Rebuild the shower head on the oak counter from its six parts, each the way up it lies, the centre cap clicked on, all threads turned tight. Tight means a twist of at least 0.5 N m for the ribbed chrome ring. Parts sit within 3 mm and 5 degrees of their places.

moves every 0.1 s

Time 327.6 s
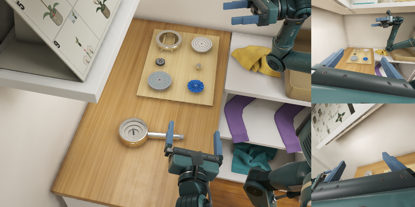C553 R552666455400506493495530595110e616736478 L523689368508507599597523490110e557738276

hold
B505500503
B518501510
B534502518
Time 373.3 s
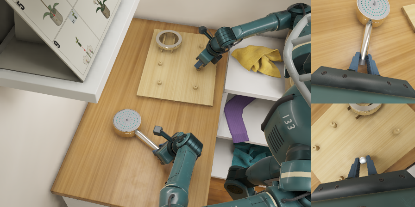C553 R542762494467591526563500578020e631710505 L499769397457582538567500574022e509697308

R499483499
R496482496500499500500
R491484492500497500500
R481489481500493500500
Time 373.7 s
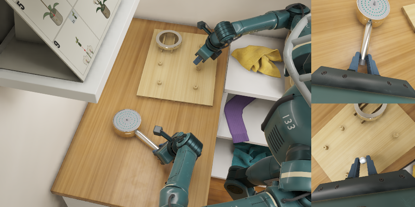C553 R539754492466591525560500580020e629710506 L499769397457582538567500574022e509697308

R470493471500490500500
R463496464500487500500
R460497460500486500500
R459498459500485500500
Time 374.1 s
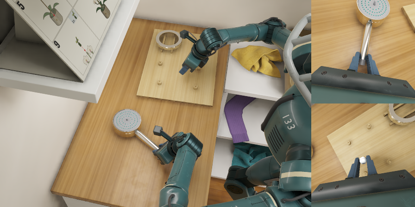C553 R525752477462591519545500589020e610723501 L499769397457582538567500574022e509697308

R458498459500485500500
R459498458500485501500
R460498458500485501500
R459498459500485500500
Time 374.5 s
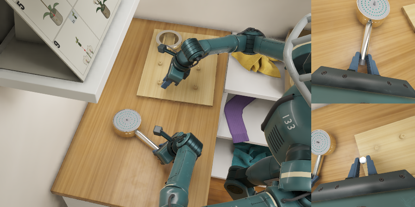C553 R507751459459591510523500597020e588728491 L499769397457582538567500574022e509697308

R459498459500486500500
R460498459500486501500
R461499460499487501500
R464503463499490501500
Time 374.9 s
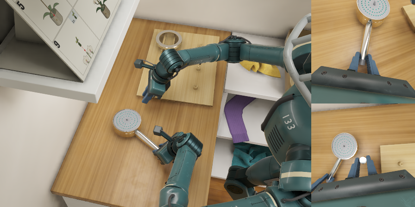C553 R486750439458591500500500600020e571727479 L499769397457582538567500574022e509697308

R467506467500494501500
R471508471500497500500
R475509475
R481508482
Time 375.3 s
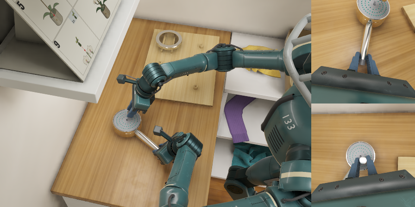C553 R474754426459591499496499600020e560724466 L499769397457582539567500574022e509697308

R488505490
R495503496
hold
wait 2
R500500500
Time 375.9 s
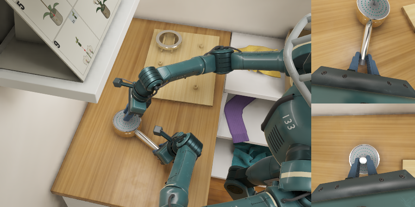C553 R472754425458591499496500600020e558724463 L499769397457582538567500574022e509697308

R500501500
R500503501
R501504501
R501504501
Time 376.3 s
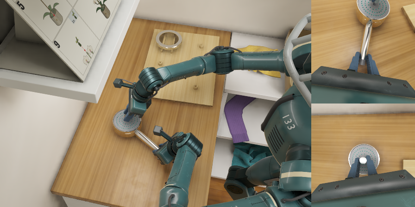C553 R472756425458591499496500600020e558724463 L499769397457582539567500574022e509697308

R500505500
R500505500
R500506500
R500505500
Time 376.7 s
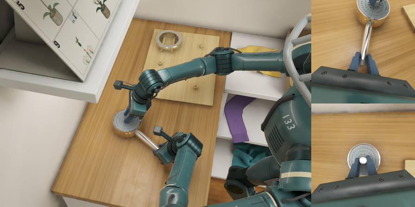C553 R472758425458591499496500600020e558725463 L499769397457582539567500574022e509697308

R500504500
R500504500
R501505500
R501507500
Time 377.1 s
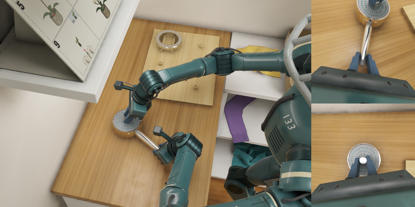C553 R472758425457590499496500600020e559726463 L499769397458582539567499575022e509697307

R501508501
R501509501
R501509501500500499500
hold
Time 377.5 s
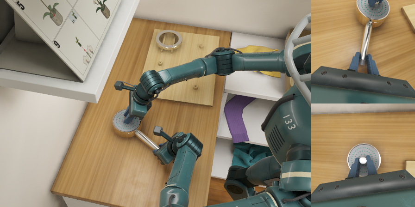C553 R472759425457590498496500600020e559726463 L500769397457582539567499574022e509697308

hold
R501505501
R501502501
R501500501
R501498501
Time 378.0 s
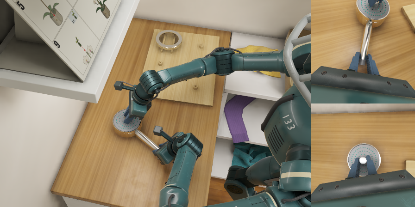C553 R472759425457590498496500600020e559726463 L499769397457582539567500574022e509697308

hold
hold
hold
R500498500500500500512
hold
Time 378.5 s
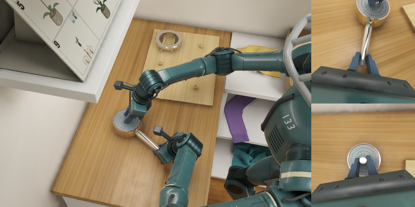C553 R472758425458591499496500600026e559726463 L500769397457582539567500574022e509697308

hold
hold
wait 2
R500498500
R500494500
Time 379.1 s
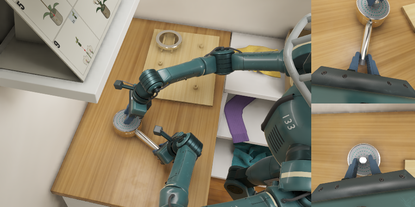C553 R472757425458591498496500600032e558725463 L500769397457582539567500574022e509697308

R500489501500499500500
R501486504500498500500
R505488514501494499500
R510492526503490497522e509497518
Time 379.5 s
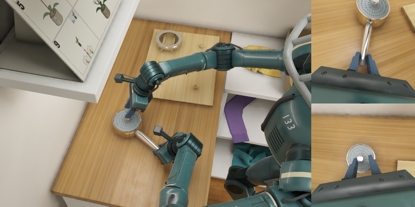C553 R474752429459591497489498599033e559723466 L499769397457582539567500574022e509697308

R515497540504485496500e515498526
R519502550504480495500e521497532
R520503554504478495500
R520503554505478495500
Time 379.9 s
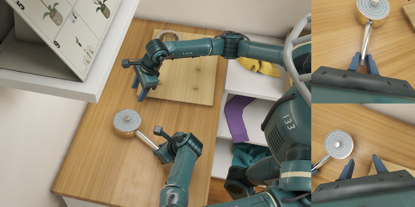C553 R482752451467594492460494592054e567721479 L500769397457582539567500574022e509697308

R520503555505479495500
R521503555505479494500
R521503555505478494500
R520503555505478495500
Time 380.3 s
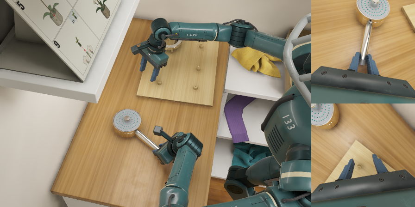C553 R491754476478597490432492573054e576717489 L500769397457582539567500574022e509697308

R521503555505478495500
R521503555505478495500
R520502555505478495500
R521503555505478495500
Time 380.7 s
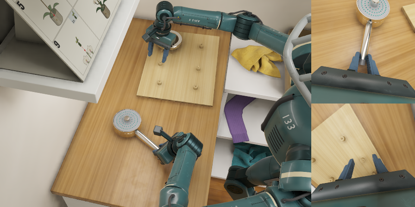C553 R501755500488599492411493546054e581712494 L500769397457582539567500574022e509697308

R521503556505478495500
R520503555505479495500
R519502553505479495500
R518502549505480496500
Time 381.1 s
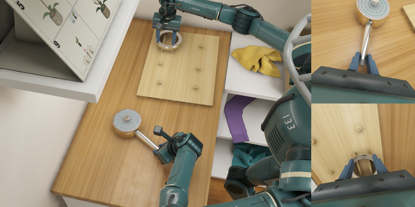C553 R509756522496600496402497519054e580706495 L500769397457582539567500574022e509697308

R514501537504485497500
R508501523503491498500
R503501511502495499500
hold
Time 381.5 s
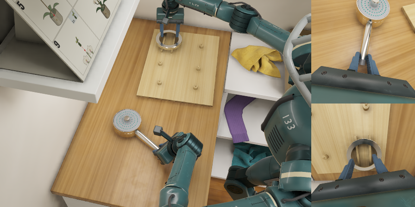C553 R513756533500600499400500502054e577703494 L499769397457582539567500574022e509697308

hold
hold
R499503501
R498507501
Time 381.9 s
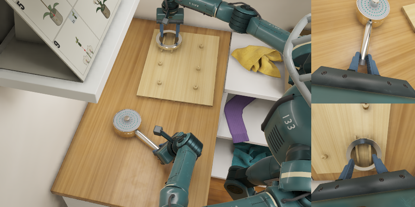C553 R513757534500600500400500502054e577703494 L500769397457582539567500574022e509697308

R498510501
R499511500
R500509500
R500505500
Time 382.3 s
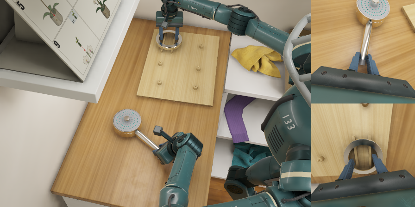C553 R512761534500600500400500502054e575705492 L500769397457582539567500574022e509697308

hold
R500501500
hold
hold
R499500500500500500519
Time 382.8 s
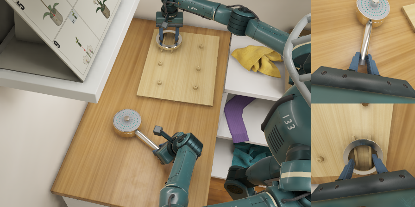C553 R512762534500600500400500502054e575705492 L500769397457582539567500574022e509697308

R500500500500499500500
hold
R500500500500499500500
R500500500500498500500
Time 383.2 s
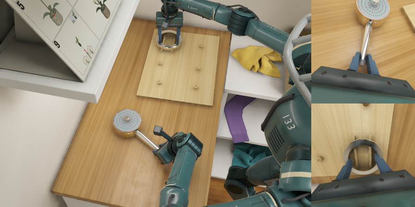C553 R512762534500600500400500501066e575705492 L500769397457582539567500574022e509697308

R500499500
R500497500
R500494500
R500488501
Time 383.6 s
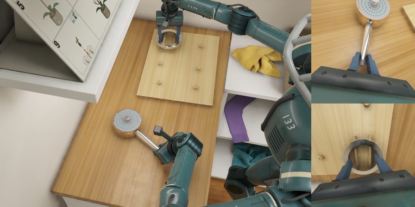C553 R512760534500600500400500500066e575704492 L500769397457582539567500574022e509697308

R499483500
R497483495500498500500
R496485488500495499500
R490489474500489500500
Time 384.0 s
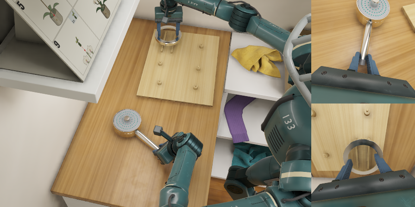C553 R511752530500600500400500494066e576702494 L500769397457582538567500574022e509697308

R485493460500483500500
R483497452500479500500e500509499
R481498447499477500500e494510494
R480499445499477500500
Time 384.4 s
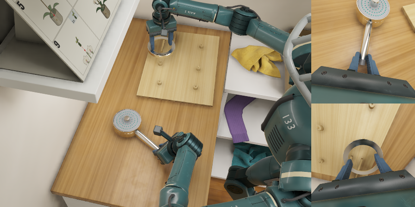C553 R503751508500600500408500462066e577705493 L500769397457582538567500574022e509697308

R480499446500477500500
R480499446500477500500
R480498446499477500500
R480498445499477500500
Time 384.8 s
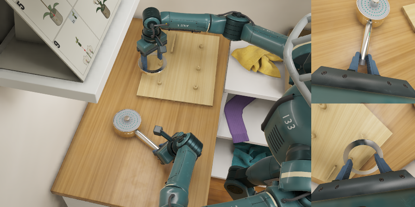C553 R494750484500600500427500432066e570707487 L499769397457582538567500574022e509697308

R480498446500477500500
R480499445500477500500
R480499446499477500500
R481498447499477500500
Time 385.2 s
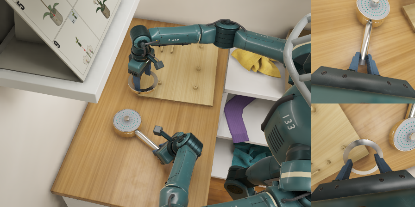C553 R485750460500600500455500410066e559706476 L499769397457582538567500574022e509697308

R481498446500478500500
R480498446500478500500
R481499447500478500500
R483503453500481500500
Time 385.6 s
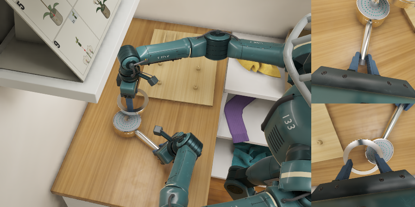C553 R477749436500600501488501401066e549703459 L499769397457582538567500574022e509697308

R486506462500485501500
R491511474500491501500
R494515485500496500500
R497513492
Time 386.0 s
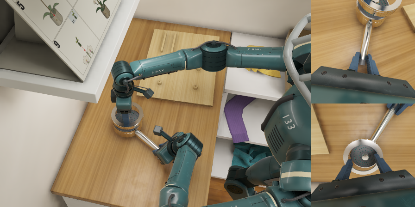C553 R473755426500600501500501400066e545702446 L499769397457582538567500574022e509697308

R499509495
R499504498
hold
hold
R500500500
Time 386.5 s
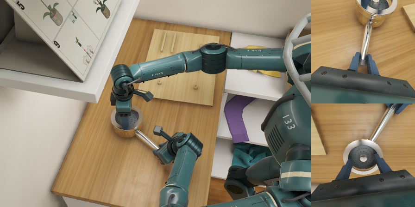C553 R473756425500600501500501400066e545703445 L499769397457582538567500574022e509697308

hold
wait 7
R500501500
R500502499
R500504499
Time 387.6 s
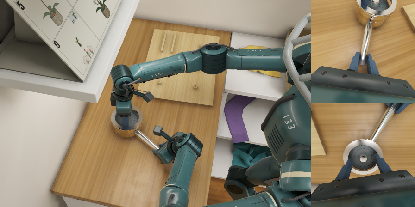C553 R473757425500600501500501400066e545703445 L499769397457582538567500574022e509697308

R500505500
R500505500
R500505500
R500505500
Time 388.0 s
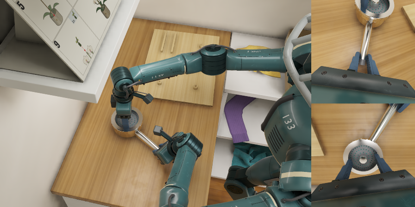C553 R472759425500600501500501400066e545704444 L499769397457582539567500574022e509697308

R500503500
R500502500
R501502500
R501503500
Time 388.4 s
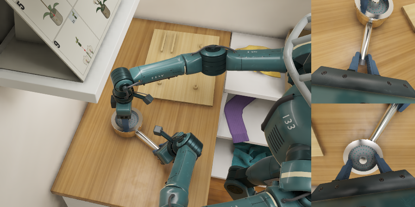C553 R472760425500600501500501400066e545704444 L500769397457582538567500574022e509697308

R500500500
hold
hold
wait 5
R501500500500511500500
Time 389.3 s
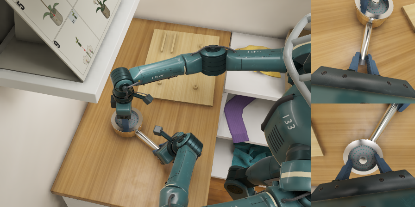C553 R472760425500600501497501400066e545704444 L500769397457582538567500574022e509697308

R501501500500524500500
R501501500500537500500
R501501500500547500500
R500501500500551501500
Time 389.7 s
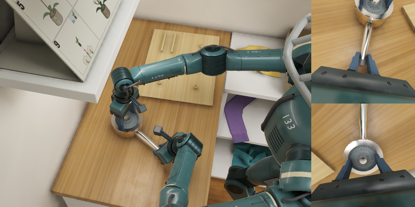C553 R473760425500600500441500419066e545705444 L499769397457582538567500574022e509697308

R500501500500553501500
R500501499501553500500
R500501499501552500500
R500501500501552501500
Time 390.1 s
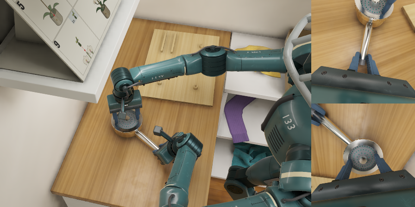C553 R473760425500600501403500477066e545705444 L500769397457582538567500574022e509697308

R500501500501553501500
R500501500501552501500
R500501500501552501500e500506498
R500501500501553501500
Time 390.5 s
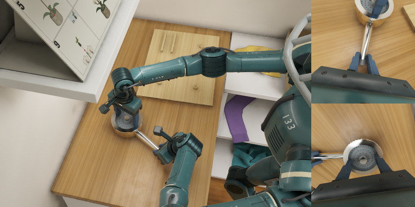C553 R473760425500600501422499562066e546707444 L500769397457582538567500574022e509697308

R500501500501552500500
R500502500501552500500
R500502500501552500500
R500502501501553500500
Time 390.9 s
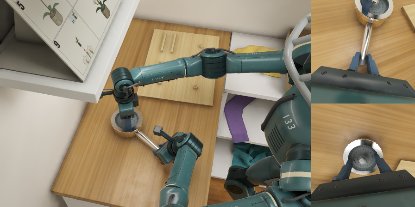C553 R473760425500600500490500600066e546707443 L500769397457582538567500574022e509697308

R500501501501553500500
R500501501501552500500
R500501501502552500500
R500501501501553500500
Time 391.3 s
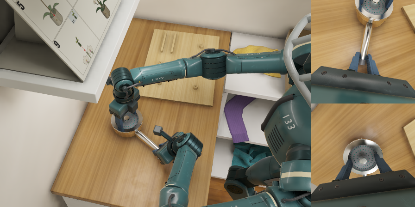C553 R473760425500600500565500576066e546708443 L499769397457582539567500574022e509697308

R501502500501553500500
R501502500501553499500
R501502500501552499500e500504493
R501502500501552499500
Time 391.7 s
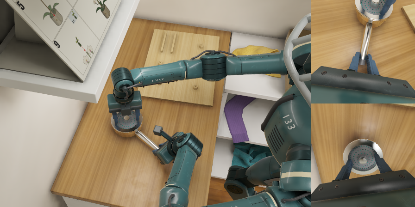C553 R472760425499600500600501506066e546710442 L499769397457582538567500574022e509697308

R501502501501552499500
R501502500500552499500
R501502500500551499500
R501501500500542499500
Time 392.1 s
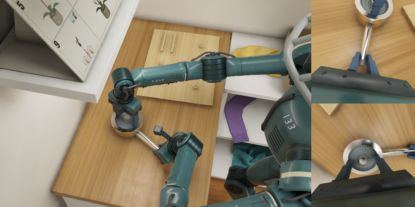C553 R472760425499600500576501435066e546711441 L499769397457582538567501574022e509697308

R502501500500530499500
R502501500500516499500
hold
R501501500
